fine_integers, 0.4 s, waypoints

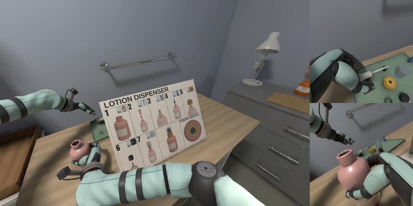R 461 347 63, 19 91 -36, 98 -19 1, 60, tips 13 4 104, 18 76 105, 3 76 105. L 672 422 105, 23 -64 -74, -75 -60 29, 27, tips 13 -12 104, 13 -66 105, 5 -37 62. Base. Camera 236 15 463, 83 12 -54, 13 -99 -3
46096,34714,6300,-16419,-13572,-11358,5956,1301,366,10448,1753,7557,10533,284,7606,10506,67156,42239,10454,23224,-9653,6584,2670,1280,-1234,10444,1316,-6648,10516,527,-3680,6248,0,0,0

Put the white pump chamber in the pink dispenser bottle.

46074,34713,6275,-16414,-13555,-11342,4480,1674,5071,9052,1729,4299,9941,484,5906,10206,67856,46048,7173,24160,-10094,6972,2663,1285,-1217,10446,1318,-6649,10514,527,-3678,6173,-4,3,1
